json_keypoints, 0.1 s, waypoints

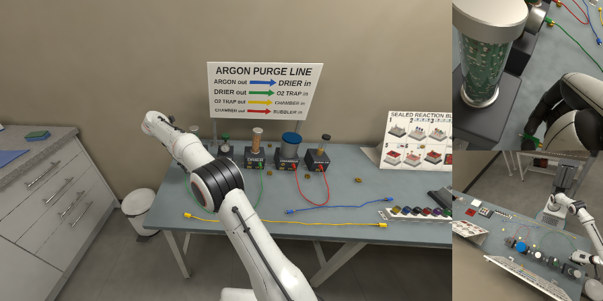R 646 388 890, 18 20 -96, -12 -97 -22, 0, tips 22 52 153, 26 80 157, 9 64 89, -14 60 80, -31 59 73. Base. Camera 28 163 1491, 79 4 -62, 6 -100 0
{"arm": {"points": [624.1, 364.1, 1005.3, 647.4, 397.7, 892.0, 645.0, 378.3, 887.6], "thumb": [22.3, 52.3, 153.3], "index": [26.0, 79.7, 156.7], "middle": [9.3, 63.9, 88.6], "ring": [-14.1, 60.4, 79.9], "little": [-31.0, 59.2, 72.7]}, "base": [0.0, 0.0, 0.000]}

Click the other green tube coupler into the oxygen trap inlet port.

{"arm": {"points": [633.6, 363.4, 1005.2, 657.3, 397.5, 892.2, 654.9, 378.2, 887.6], "thumb": [23.7, 69.2, 144.4], "index": [30.1, 61.8, 145.6], "middle": [9.3, 64.0, 88.6], "ring": [-14.8, 60.1, 80.3], "little": [-30.2, 58.7, 73.2]}}
